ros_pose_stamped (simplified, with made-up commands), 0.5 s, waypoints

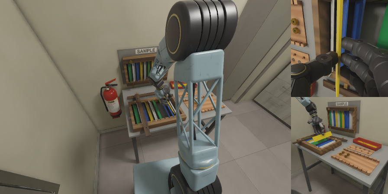R 613 -78 143, 5 -43 -90, -9 90 -43, 0, tips 0 -13 176, 30 9 178, 0 9 178, -30 10 178. Base. Camera 21 191 796, 71 -10 -70, -15 -99 0
pose: {position: {x: 0.6125, y: -0.0780, z: 0.1434}, orientation: {x: -0.049, y: 0.974, z: -0.220, w: 0.015}}
gripper: {position: 0.0000}
thumb: {thumb_x: 0.0000, thumb_y: -0.0129, thumb_z: 0.1758}
index: {index_x: 0.0303, index_y: 0.0091, index_z: 0.1782}
middle: {middle_x: 0.0000, middle_y: 0.0095, middle_z: 0.1783}
ring: {ring_x: -0.0303, ring_y: 0.0103, ring_z: 0.1777}
base: {forward: 0.0000, left: 0.0000, turn_left: 0.000}

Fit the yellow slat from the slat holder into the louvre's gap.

pose: {position: {x: 0.6048, y: 0.0138, z: 0.1272}, orientation: {x: -0.050, y: 0.963, z: -0.263, w: 0.013}}
thumb: {thumb_x: 0.0000, thumb_y: 0.0062, thumb_z: 0.1667}
index: {index_x: 0.0303, index_y: -0.0025, index_z: 0.1733}
middle: {middle_x: 0.0000, middle_y: -0.0034, middle_z: 0.1724}
ring: {ring_x: -0.0303, ring_y: 0.0005, ring_z: 0.1738}
